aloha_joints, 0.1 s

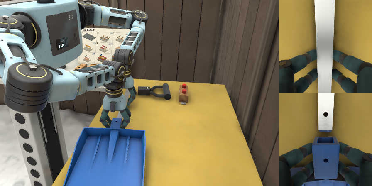R joints 74 44 -97 121 71 -80 65, 362 -116 904, 0 1 -100, 97 24 0, 30, tips 19 -23 129, 19 24 131, -19 24 131, -19 -23 131. L joints 80 42 -111 127 -114 73 101, 315 112 879, 0 0 -100, 98 19 0, 17, tips 19 15 129, 19 -17 130, -19 -17 130, -19 16 130. Torso joints 760. Base. Camera 659 -786 1409, -26 85 -45, 96 29 0
[1.394, 0.731, -1.936, 2.218, -1.986, 1.281, 1.770, 0.15, 0.019, 0.015, 0.129, 0.019, -0.017, 0.130, -0.019, -0.017, 0.130, -0.019, 0.016, 0.130, 1.291, 0.767, -1.696, 2.107, 1.233, -1.395, 1.140, 0.27, 0.019, -0.023, 0.129, 0.019, 0.024, 0.131, -0.019, 0.024, 0.131, -0.019, -0.023, 0.131, 0.760, 0.000, 0.000, 0.000]

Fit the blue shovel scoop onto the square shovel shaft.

[1.393, 0.731, -1.936, 2.218, -1.987, 1.281, 1.770, 0.01, 0.019, -0.015, 0.111, 0.019, 0.028, 0.093, -0.019, 0.028, 0.093, -0.019, -0.027, 0.096, 1.248, 0.745, -1.730, 2.076, 1.170, -1.363, 1.202, 0.14, 0.019, 0.009, 0.113, 0.019, -0.025, 0.096, -0.019, -0.025, 0.095, -0.019, 0.025, 0.097, 0.761, 0.000, 0.000, 0.000]
